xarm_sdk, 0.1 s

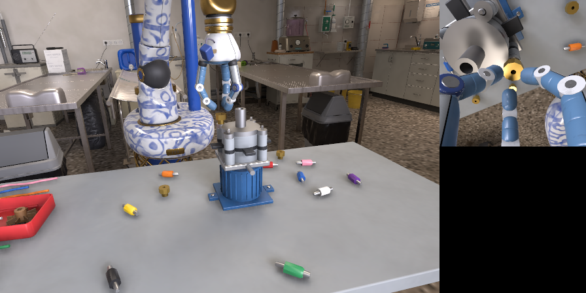R 474 138 1022, 0 -1 -100, -86 -52 0, 23, tips 0 -20 147, 15 10 146, -19 6 147. Base. Camera 1085 -8 1160, -91 21 -36, 23 97 -3
arm.set_servo_cartesian([474.2, 137.7, 1022.3, 179.8, -0.2, -58.9])
arm.set_gripper_position(137)
arm.move_thumb(0.0, -20.4, 147.2)
arm.move_index(14.6, 10.1, 146.2)
arm.move_middle(-19.2, 6.4, 147.3)
base.move(0.0, 0.0, 0.0)

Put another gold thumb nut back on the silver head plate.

arm.set_servo_cartesian([461.1, 159.7, 1038.9, 179.8, -0.1, -43.6])
arm.set_gripper_position(195)
arm.move_thumb(0.0, -24.8, 146.2)
arm.move_index(21.5, 12.0, 146.2)
arm.move_middle(-21.8, 11.7, 146.3)
